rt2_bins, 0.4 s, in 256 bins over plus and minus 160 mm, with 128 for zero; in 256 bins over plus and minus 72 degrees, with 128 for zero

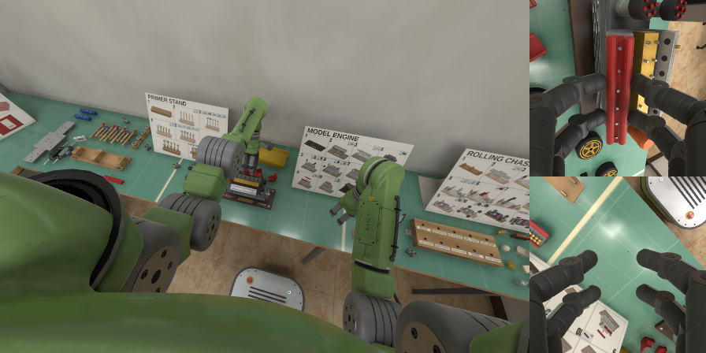R 401 -189 191, -1 0 -100, -71 71 0, 33, tips 19 -25 146, 18 24 147, -18 25 146, -18 -25 147. L 522 201 135, -50 0 -87, -87 0 50, 19, tips 19 18 146, 18 -17 146, -18 -18 146, -18 17 146. Base. Camera 100 18 833, 50 13 -85, 26 -97 0

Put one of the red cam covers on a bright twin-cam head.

0 128 128 128 128 128 128 188 128 128 128 128 128 128 128 128 128 128 128 128 125 128 123 128 128 128 247 128 128 128 128 128 128 128 128 128 128 128 128 128 128 128
